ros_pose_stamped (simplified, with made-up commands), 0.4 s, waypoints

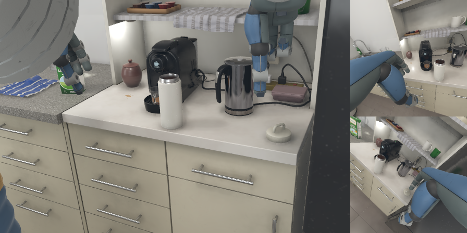R 612 -544 1170, -1 1 -100, 100 -9 -1, 76, tips 27 3 198, 27 140 199, 11 70 119, -18 64 106. L 705 -66 1146, 20 -31 -93, -97 -21 -13, 103, tips 27 -11 198, 37 -138 200, 7 -140 200, -22 -140 194. Camera -227 -475 1445, 90 15 -41, 13 -99 -6
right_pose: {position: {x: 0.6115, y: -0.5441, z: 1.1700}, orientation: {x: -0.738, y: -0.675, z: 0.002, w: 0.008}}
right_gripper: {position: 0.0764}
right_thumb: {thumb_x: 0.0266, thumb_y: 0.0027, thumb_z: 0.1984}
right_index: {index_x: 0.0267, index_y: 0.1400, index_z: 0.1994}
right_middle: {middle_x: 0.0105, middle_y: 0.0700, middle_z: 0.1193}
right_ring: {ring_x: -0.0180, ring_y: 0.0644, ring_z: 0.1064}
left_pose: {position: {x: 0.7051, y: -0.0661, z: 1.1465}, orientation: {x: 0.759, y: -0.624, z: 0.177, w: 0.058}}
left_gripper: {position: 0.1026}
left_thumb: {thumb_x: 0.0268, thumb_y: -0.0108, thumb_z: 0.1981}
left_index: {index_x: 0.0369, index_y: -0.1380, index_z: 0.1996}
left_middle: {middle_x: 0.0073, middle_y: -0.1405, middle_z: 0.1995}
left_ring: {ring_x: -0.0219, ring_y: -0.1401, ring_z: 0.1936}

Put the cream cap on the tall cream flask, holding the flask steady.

right_pose: {position: {x: 0.6943, y: -0.5777, z: 1.1061}, orientation: {x: -0.779, y: -0.627, z: 0.000, w: 0.001}}
right_gripper: {position: 0.0722}
right_thumb: {thumb_x: 0.0267, thumb_y: 0.0079, thumb_z: 0.1976}
right_index: {index_x: 0.0265, index_y: 0.1412, index_z: 0.1997}
right_middle: {middle_x: 0.0105, middle_y: 0.0700, middle_z: 0.1203}
right_ring: {ring_x: -0.0180, ring_y: 0.0650, ring_z: 0.1063}
left_pose: {position: {x: 0.7459, y: -0.1315, z: 1.0995}, orientation: {x: 0.774, y: -0.489, z: 0.379, w: 0.131}}
left_gripper: {position: 0.1002}
left_thumb: {thumb_x: 0.0268, thumb_y: -0.0118, thumb_z: 0.1982}
left_index: {index_x: 0.0368, index_y: -0.1373, index_z: 0.1996}
left_middle: {middle_x: 0.0072, middle_y: -0.1377, middle_z: 0.1995}
left_ring: {ring_x: -0.0219, ring_y: -0.1385, ring_z: 0.1936}
